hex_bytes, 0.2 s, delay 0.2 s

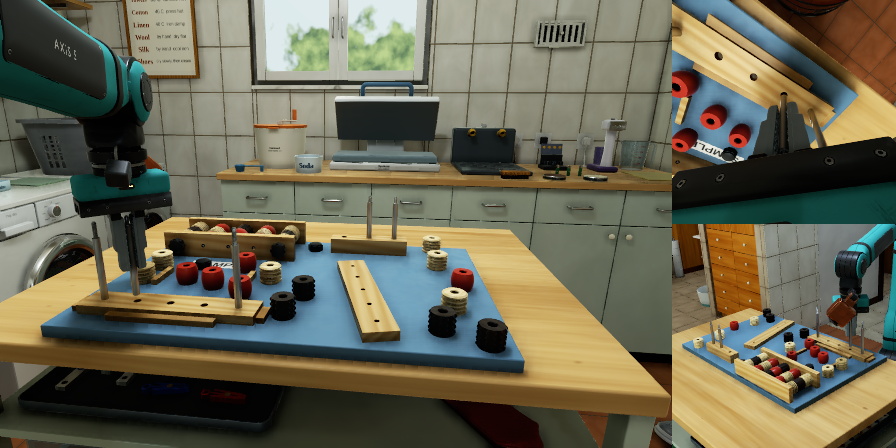R -282 205 554, 0 100 0, -78 0 -62, 9. Camera 1180, 0 26 96, 100 0 0

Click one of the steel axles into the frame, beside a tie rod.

80380283C800800800FEE
